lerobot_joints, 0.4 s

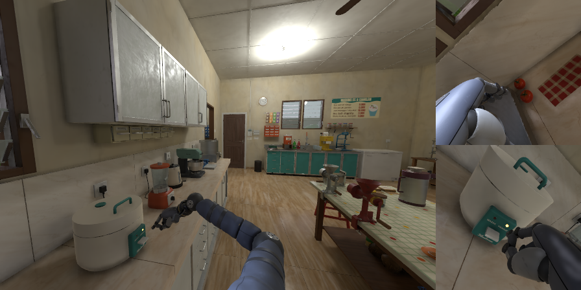R joints -43 65 60 93 81 -53 -12, 421 -658 128, 25 -4 -97, 95 -16 25, 0, tips 33 78 94, 28 106 124, 5 40 64, -10 37 58, -22 38 54. L joints 105 3 -71 67 63 -97 59, 612 -48 347, 0 0 -100, -100 0 0, 96, tips 15 12 123, 21 -106 124, 4 -106 125, -13 -107 122, -28 -104 102. Torso joints 669. Camera 67 -91 594, 19 -98 -11, -98 -19 0
{"right_j1.pos": -43.2, "right_j2.pos": 64.7, "right_j3.pos": 60.0, "right_j4.pos": 93.3, "right_j5.pos": 81.4, "right_j6.pos": -53.4, "right_j7.pos": -11.8, "right_grip.pos": 0, "right_thumb_x.pos": 32.6, "right_thumb_y.pos": 78.4, "right_thumb_z.pos": 94.3, "right_index_x.pos": 28.2, "right_index_y.pos": 106.4, "right_index_z.pos": 124.0, "right_middle_x.pos": 5.2, "right_middle_y.pos": 40.4, "right_middle_z.pos": 63.9, "right_ring_x.pos": -9.8, "right_ring_y.pos": 37.4, "right_ring_z.pos": 58.3, "right_little_x.pos": -22.2, "right_little_y.pos": 37.9, "right_little_z.pos": 54.1, "left_j1.pos": 105.5, "left_j2.pos": 2.8, "left_j3.pos": -70.7, "left_j4.pos": 67.3, "left_j5.pos": 63.0, "left_j6.pos": -97.3, "left_j7.pos": 59.0, "left_grip.pos": 100, "left_thumb_x.pos": 15.1, "left_thumb_y.pos": 12.0, "left_thumb_z.pos": 123.1, "left_index_x.pos": 21.1, "left_index_y.pos": -105.7, "left_index_z.pos": 124.2, "left_middle_x.pos": 4.0, "left_middle_y.pos": -106.2, "left_middle_z.pos": 125.3, "left_ring_x.pos": -12.5, "left_ring_y.pos": -106.9, "left_ring_z.pos": 121.5, "left_little_x.pos": -28.1, "left_little_y.pos": -104.4, "left_little_z.pos": 102.2, "t1.pos": 668.6}

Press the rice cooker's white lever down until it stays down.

{"right_j1.pos": -41.6, "right_j2.pos": 68.4, "right_j3.pos": 53.8, "right_j4.pos": 90.8, "right_j5.pos": 81.4, "right_j6.pos": -49.0, "right_j7.pos": -9.7, "right_grip.pos": 0, "right_thumb_x.pos": 32.6, "right_thumb_y.pos": 78.4, "right_thumb_z.pos": 94.1, "right_index_x.pos": 28.7, "right_index_y.pos": 110.2, "right_index_z.pos": 121.6, "right_middle_x.pos": 5.2, "right_middle_y.pos": 40.1, "right_middle_z.pos": 64.4, "right_ring_x.pos": -9.9, "right_ring_y.pos": 37.4, "right_ring_z.pos": 58.2, "right_little_x.pos": -21.9, "right_little_y.pos": 37.7, "right_little_z.pos": 54.6, "left_j1.pos": 105.4, "left_j2.pos": 2.8, "left_j3.pos": -70.7, "left_j4.pos": 67.1, "left_j5.pos": 63.0, "left_j6.pos": -97.2, "left_j7.pos": 58.9, "left_grip.pos": 100, "left_thumb_x.pos": 15.1, "left_thumb_y.pos": 12.0, "left_thumb_z.pos": 123.1, "left_index_x.pos": 21.1, "left_index_y.pos": -105.7, "left_index_z.pos": 124.2, "left_middle_x.pos": 4.0, "left_middle_y.pos": -106.2, "left_middle_z.pos": 125.3, "left_ring_x.pos": -12.5, "left_ring_y.pos": -106.9, "left_ring_z.pos": 121.5, "left_little_x.pos": -28.1, "left_little_y.pos": -104.4, "left_little_z.pos": 102.2, "t1.pos": 668.6}
